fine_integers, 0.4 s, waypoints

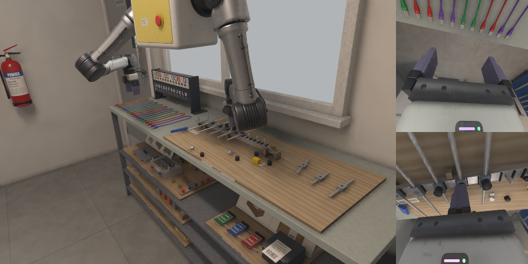R 238 -64 896, 0 0 -100, -2 -100 0, 0. L 39 569 990, 0 0 -100, 0 -100 0, 94. Base. Camera -559 -888 1337, 54 75 -38, 80 -60 -6
23792,-6432,89604,31407,-302,-3,0,3921,56861,98951,31416,-5,15,9400,0,0,0

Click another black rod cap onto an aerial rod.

20956,-9666,91028,31408,-345,-61,2800,3899,56901,99132,31414,1,-4,9400,7,34,1
